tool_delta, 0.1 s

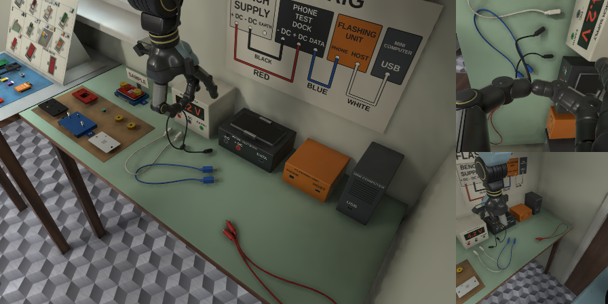R -103 482 653, 10 99 5, 58 -9 81, 0, tips 0 -12 158, 30 95 176, 0 9 160, -30 95 176. Camera 676, 2 69 72, 100 -3 0

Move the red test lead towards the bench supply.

R502465532500500501501t500504498i500501500m500493496r500501500
